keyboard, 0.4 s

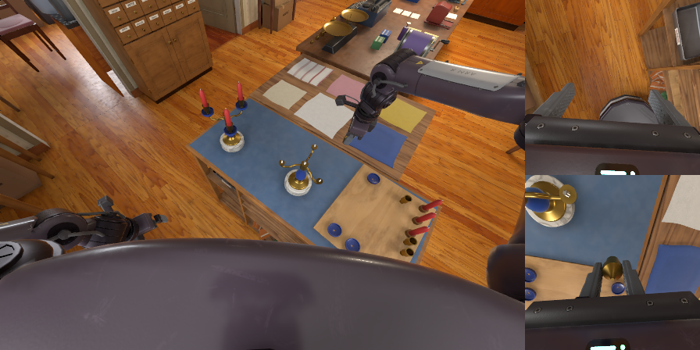R 321 548 461, 1 99 11, 41 -10 90, 29. L -377 618 143, -16 95 26, 86 1 51, 110. Base. Camera 1540, 0 88 48, 100 0 0

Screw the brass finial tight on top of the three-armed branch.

R> a97 r37 s38 i1 q23 l2 x10
